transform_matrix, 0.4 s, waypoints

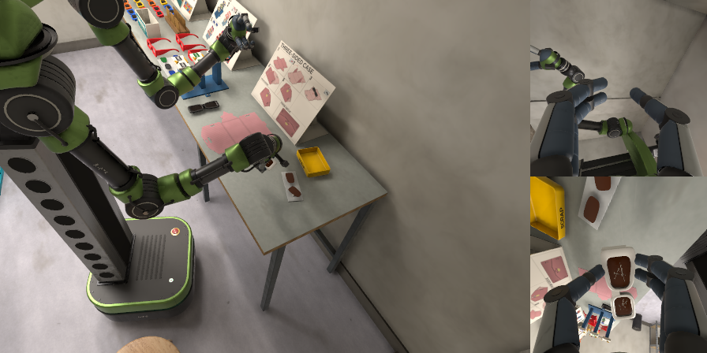R 577 -1 147, 7 36 -93, -73 -62 -29, 38, tips 0 -27 144, 12 28 147, -12 28 147. L 520 289 462, 27 -93 24, -3 24 97, 31, tips 0 25 145, 12 -24 146, -12 -24 146. Base. Camera 419 -743 949, 13 64 -76, 99 -11 8
right matrix: 0.683 -0.727 0.067 0.577 -0.696 -0.621 0.361 -0.001 -0.221 -0.293 -0.930 0.147; gripper: 0.038; thumb: 0.000 -0.027 0.144; index: 0.012 0.028 0.147; middle: -0.012 0.028 0.147
left matrix: 0.963 -0.029 0.267 0.520 0.266 0.236 -0.935 0.289 -0.036 0.971 0.235 0.462; gripper: 0.031; thumb: 0.000 0.025 0.145; index: 0.012 -0.024 0.146; middle: -0.012 -0.024 0.146
base: 0.000 0.000 0.000

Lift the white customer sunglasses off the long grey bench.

right matrix: 0.794 -0.608 -0.008 0.581 -0.465 -0.615 0.636 0.054 -0.392 -0.502 -0.771 0.252; gripper: 0.023; thumb: 0.000 0.007 0.128; index: 0.012 -0.001 0.136; middle: -0.012 -0.001 0.136
left gripper: 0.032
